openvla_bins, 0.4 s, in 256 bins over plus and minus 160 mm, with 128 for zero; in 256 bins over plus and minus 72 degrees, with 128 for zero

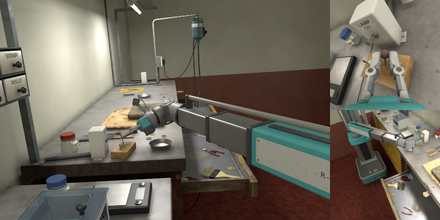R -146 89 997, -85 45 -28, -16 29 94, 10. Camera 605, -6 -97 -24

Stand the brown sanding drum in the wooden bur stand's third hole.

130 130 128 128 129 127 30
